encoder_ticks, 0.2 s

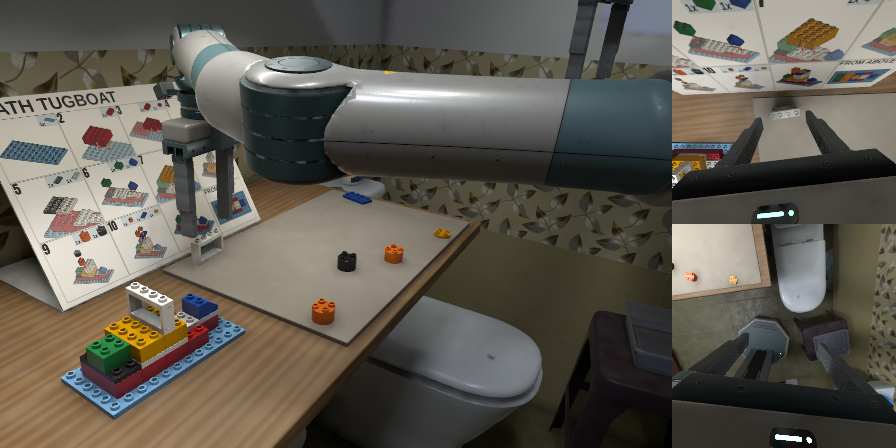R joints 124 41 -83 122 -52 100 -94, 407 -167 322, 0 0 -100, 0 -100 0, 128. L joints 88 48 -80 69 -94 96 -138, 709 457 78, 0 0 -100, 37 -93 0, 80. Torso joints 674. Camera 32 829 385, 66 -65 -38, -68 -73 5
3456,2511,1108,3436,1454,3185,984,128,3046,2599,1133,2830,973,3146,476,80,674

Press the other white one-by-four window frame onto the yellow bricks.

3456,2511,1108,3436,1454,3185,984,128,3042,2600,1132,2833,972,3141,479,80,674
